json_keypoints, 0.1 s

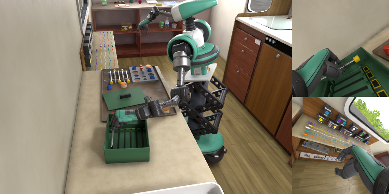R 558 -232 179, 0 1 -100, 99 17 0, 30, tips 15 25 124, 24 69 125, 7 69 125, -10 40 66, -21 39 60. L 202 839 81, 46 25 -85, -75 -41 -53, 0, tips 15 -36 124, 16 -55 126, 6 -45 63, -10 -42 56, -22 -42 51. Base. Camera -277 1524 779, 35 -77 -54, -91 -42 0
{"right": {"points": [557.9, -233.3, 299.0, 533.7, -236.8, 178.9, 582.5, -228.2, 179.1], "thumb": [15.3, 24.7, 123.9], "index": [23.9, 69.5, 125.4], "middle": [6.6, 69.0, 125.0], "ring": [-10.0, 39.8, 66.4], "little": [-21.4, 38.8, 59.8]}, "left": {"points": [147.0, 809.2, 183.6, 195.0, 835.1, 76.2, 209.9, 843.3, 86.7], "thumb": [15.1, -36.0, 124.4], "index": [16.2, -54.8, 125.5], "middle": [6.4, -45.2, 62.6], "ring": [-10.4, -42.1, 56.1], "little": [-22.1, -41.9, 50.9]}, "base": [0.0, 0.0, 0.000]}

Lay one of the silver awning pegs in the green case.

{"right": {"points": [557.9, -233.6, 298.9, 533.6, -237.1, 178.9, 582.5, -228.5, 179.0], "thumb": [15.4, 24.4, 124.0], "index": [23.9, 69.4, 125.4], "middle": [6.6, 68.5, 124.5], "ring": [-10.0, 39.8, 66.5], "little": [-21.2, 38.8, 59.8]}, "left": {"points": [148.0, 810.1, 162.6, 195.7, 836.5, 55.2, 210.6, 844.8, 65.8], "thumb": [16.1, -44.8, 121.8], "index": [18.1, -46.6, 122.2], "middle": [6.3, -45.2, 62.5], "ring": [-10.1, -41.9, 56.4], "little": [-21.5, -41.5, 51.1]}, "base": [-0.1, -0.1, 0.000]}
